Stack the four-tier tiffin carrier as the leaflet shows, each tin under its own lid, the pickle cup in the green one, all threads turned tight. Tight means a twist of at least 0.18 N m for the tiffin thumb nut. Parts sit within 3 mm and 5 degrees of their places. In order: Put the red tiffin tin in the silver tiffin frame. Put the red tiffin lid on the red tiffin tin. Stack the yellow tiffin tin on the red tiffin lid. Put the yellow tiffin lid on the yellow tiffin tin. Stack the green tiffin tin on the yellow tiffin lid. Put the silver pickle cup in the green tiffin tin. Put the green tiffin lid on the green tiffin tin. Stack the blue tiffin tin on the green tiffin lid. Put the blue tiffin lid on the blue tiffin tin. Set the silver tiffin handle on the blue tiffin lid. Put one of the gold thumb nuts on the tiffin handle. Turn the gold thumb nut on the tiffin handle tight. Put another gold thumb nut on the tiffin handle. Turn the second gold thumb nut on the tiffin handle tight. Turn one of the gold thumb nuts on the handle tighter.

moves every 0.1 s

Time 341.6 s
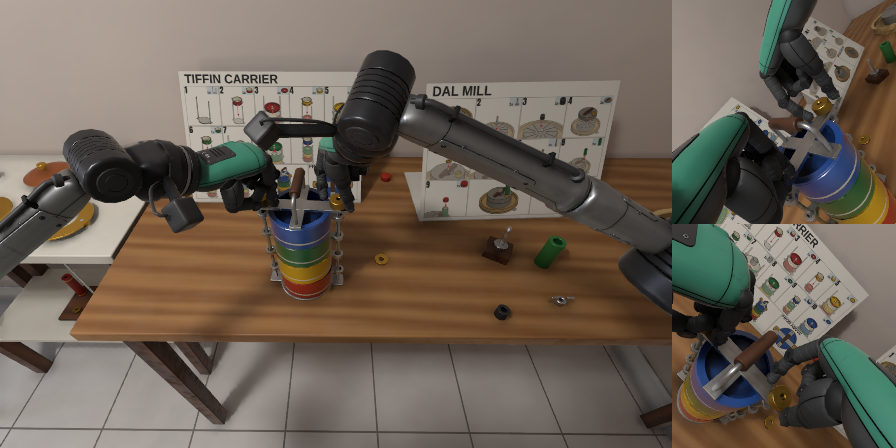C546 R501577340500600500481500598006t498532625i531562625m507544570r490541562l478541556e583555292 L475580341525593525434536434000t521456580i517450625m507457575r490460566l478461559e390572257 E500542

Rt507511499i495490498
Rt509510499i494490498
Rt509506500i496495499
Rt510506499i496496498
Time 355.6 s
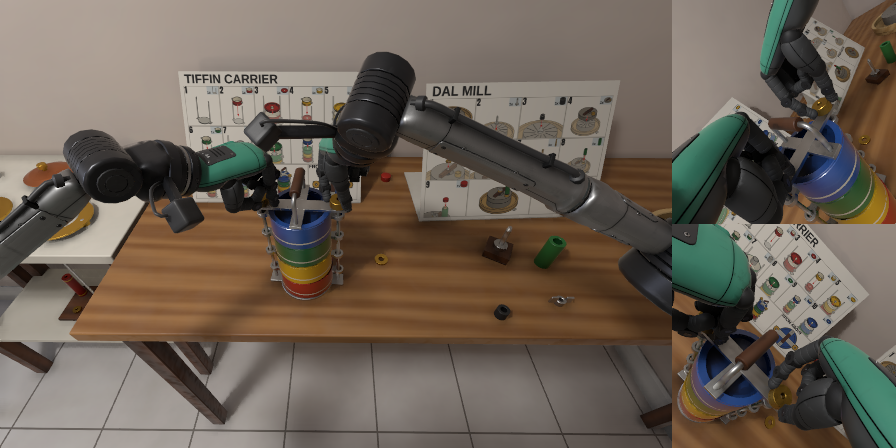C546 R501578340500600500481500598002t502534625i527558625m507544570r490541562l478541556e583556292 L475580341525593526434536434000t521456580i517449625m507457575r490460566l478461559e390572257 E500542

Rt510506499i496496498
Rt511506498i495496498
Rt511507498i494496498
Rt510508497i493495498
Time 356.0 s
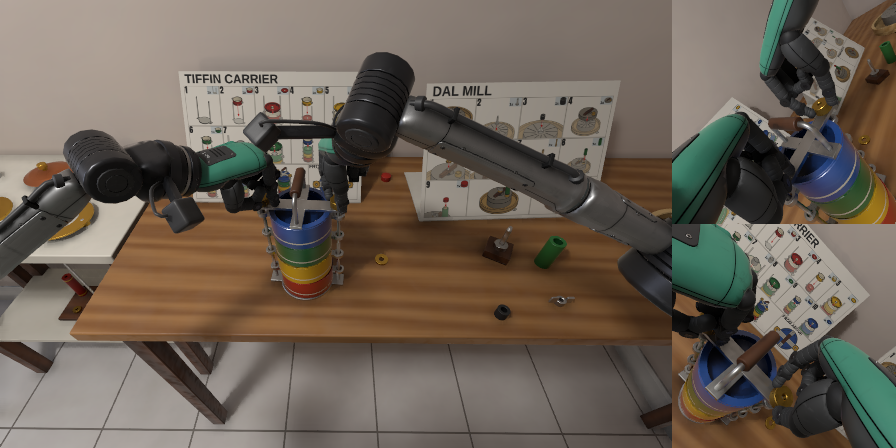C546 R501578340500600500481500598007t510531625i522563625m507544570r490541562l478541556e583556292 L475580341525593526434536434000t521456580i517449625m507457575r490460566l478461559e390572257 E500542

Rt510508497i494494498
Rt508509497i496492498
Rt503498500i497501500
Rt500495500i498503500
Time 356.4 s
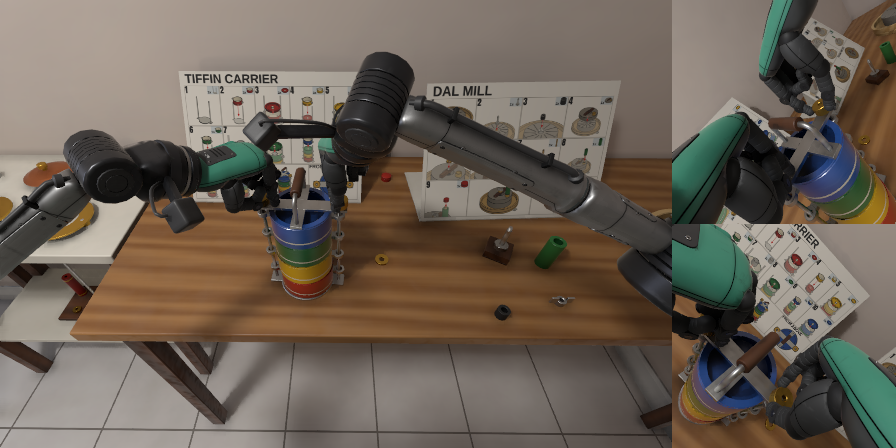C546 R500578340500600500481500598009t517531624i515566626m507544570r490541562l478541556e583556292 L475580341525593526434536434000t521456580i517449625m507457575r490460566l478461559e391572257 E500542

Rt500493501i499505500
Rt498495500i501503499
Rt492498500i507501500
Rt485503500i512497500
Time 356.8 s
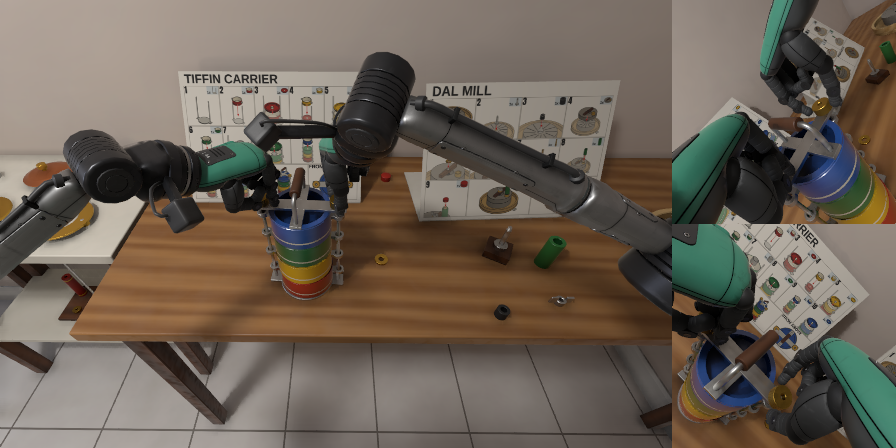C546 R501578340500600500481500598016t511525625i520570626m507544570r490541562l478541556e583556292 L475580341525593526434536434000t521456580i517449625m507457575r490460566l478461559e390572257 E500542

Rt484507500i514493500
Rt490508500i509492500
Rt499509499i502492499
Rt506510499i496491498
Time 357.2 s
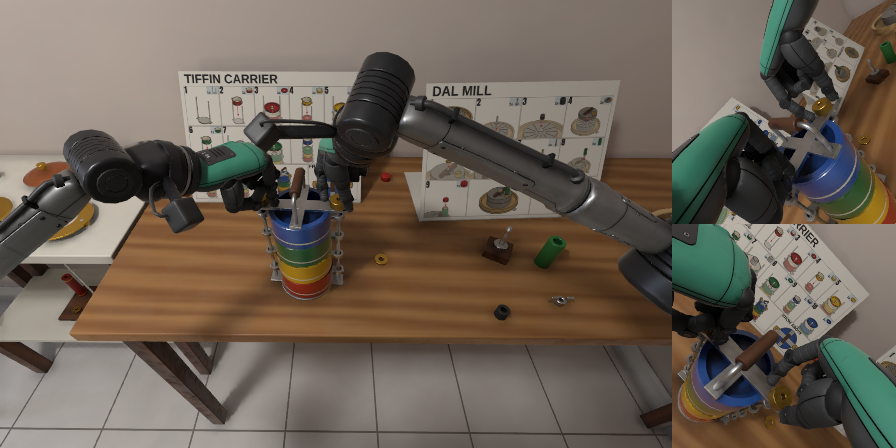C546 R501578340500600500481500598003t500534625i530560625m507544570r490541562l478541556e583556292 L475580341525593526434536434000t521456580i517449625m507457575r490460566l478461559e390572257 E500542

Rt508510499i494490497
Rt509507500i496495499
Rt509506500
Rt510506499i496496498
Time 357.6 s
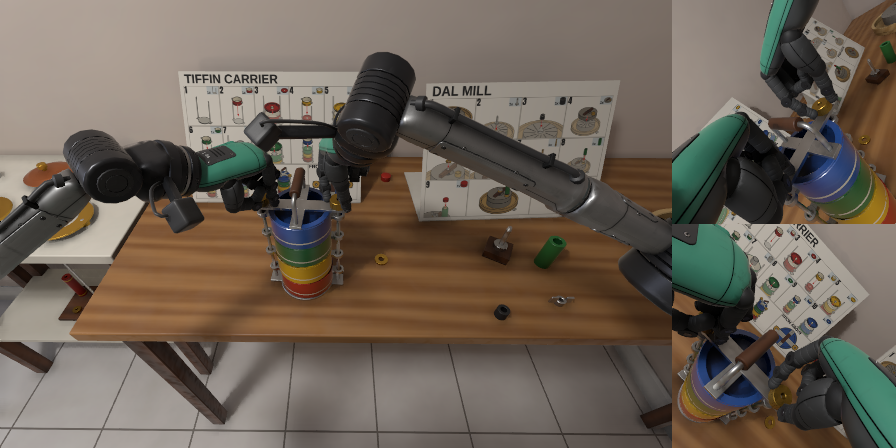C546 R501578340500600500481500598002t503534625i527558625m507544570r490541562l478541556e583556292 L475580341525593526434536434000t521456580i517449625m507457575r490460566l478461559e390572257 E500542

Rt510506498i495496498
Rt511507498i494496498
Rt511507498i493495498
Rt511508497i494494497
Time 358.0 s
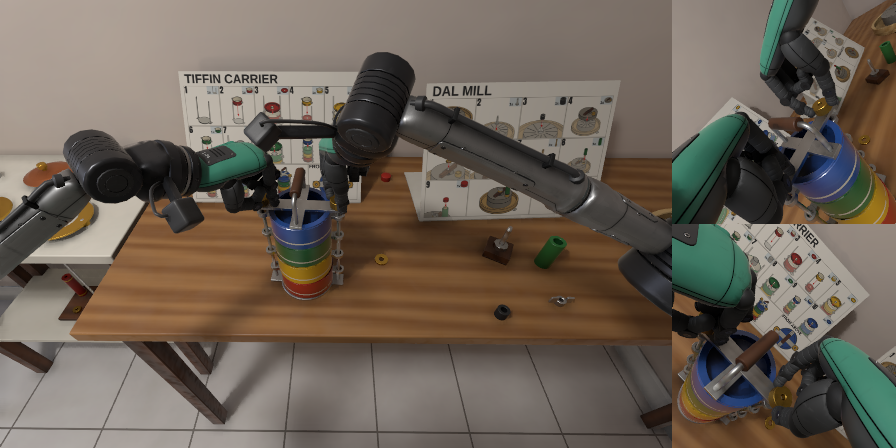C546 R501578340500600500481500598008t510531625i520564626m507544570r490541562l478541556e583556292 L475580341525593526434536434000t521456580i517449625m507457575r490460566l478461559e390572257 E500542

Rt509509497i495492497
Rt507510497
Rt503498500i498502500
Rt501494500i499505500
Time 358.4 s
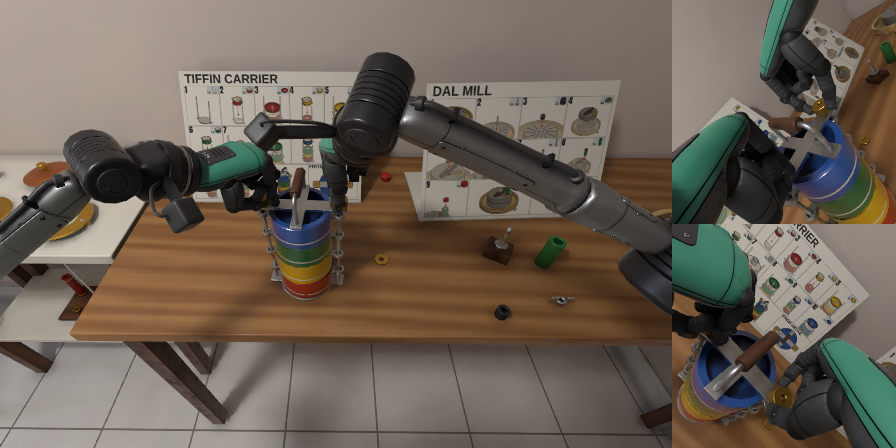C546 R501578340500600500481500598010t517530625i515567625m507544570r490541562l478541556e583556291 L475580341525593526434536434000t521456580i517449625m507457575r490460566l478461559e390572257 E500542

hold
Rt494496500i504502500
Rt488501500i511499500
Rt484506500i515494500
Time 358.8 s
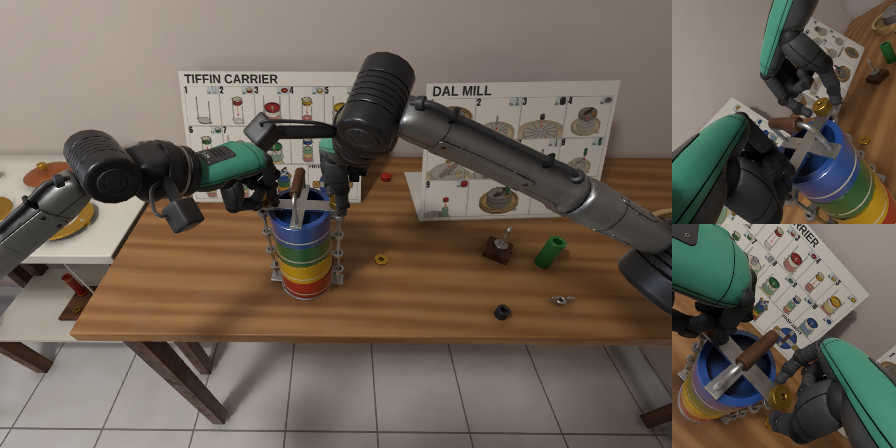C546 R501578340500600500481500598015t508526625i523569626m507544570r490541562l478541556e583555292 L475580341525593526434536434000t521456580i517449625m507457575r490460566l478461559e390572257 E500542

Rt487508500i513493500
Rt495508500i505492500
Rt503510500i497491499
Rt508511499i493489497
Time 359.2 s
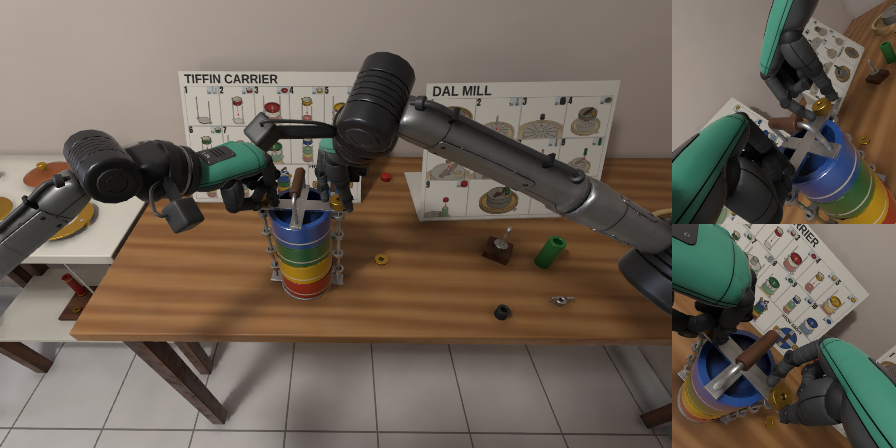C546 R501578340500600500481500598002t500534625i529558625m507544570r490541562l478541556e583555292 L475580341525593526434536434000t521456580i517449625m507457575r490460566l478461559e390572257 E500542

Rt510508500i495493498
hold
Rt509506499i497496498
Ri496496498
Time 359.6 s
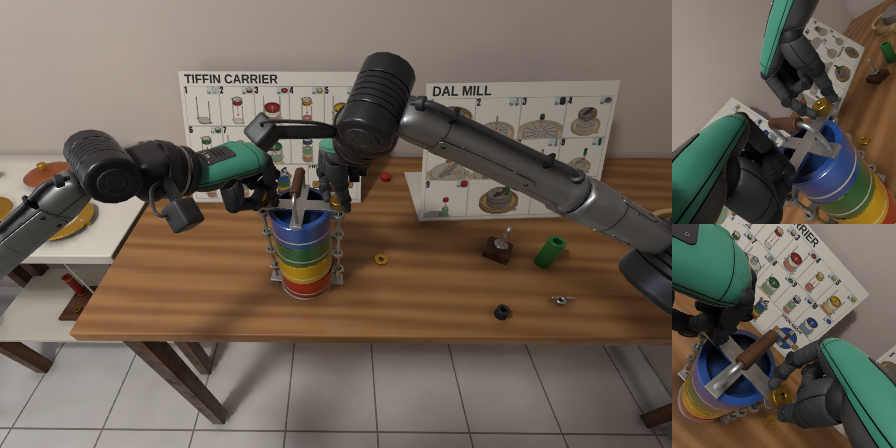C546 R501578340500600500481500598003t503533625i527558625m507544570r490541562l478541556e583556292 L475580341525593526434536434000t521456580i517449625m507456575r490460566l478461559e390572257 E500542

Rt509506498i495496498
Rt509507498i495496498
Rt509507498i495496498
Rt509508498i496495498 Li500498500
